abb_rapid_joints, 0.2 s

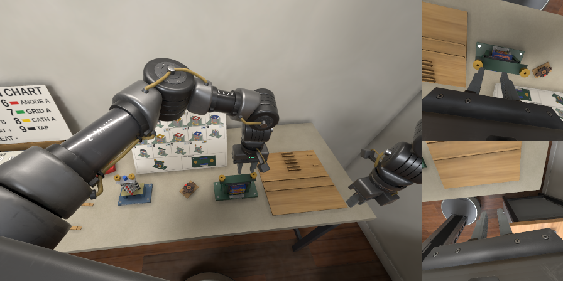R joints 99 53 -115 114 -71 -3 -55, 451 -370 191, 0 0 -100, 41 -91 0, 22. L joints 90 -9 -111 71 -70 7 6, 522 -33 157, -1 0 -100, -26 97 0, 36. Torso joints 844. Base. Camera 127 15 738, 65 14 -74, 20 -98 0
T_ROB_R: MoveAbsJ [98.6,53.1,-115.3,114.1,-71.2,-2.6,-55.0], vmax, fine, tool0;
T_ROB_R: g_MoveTo 22.0;
T_ROB_L: MoveAbsJ [90.0,-8.6,-111.1,71.1,-69.9,7.0,5.7], vmax, fine, tool0;
T_ROB_L: g_MoveTo 36.4;
Set_torso [844.2];
Set_base [0.0,0.0,0.0];

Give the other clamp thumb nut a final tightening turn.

T_ROB_L: MoveAbsJ [87.8,-10.7,-109.3,66.1,-71.6,5.8,31.0], vmax, fine, tool0;
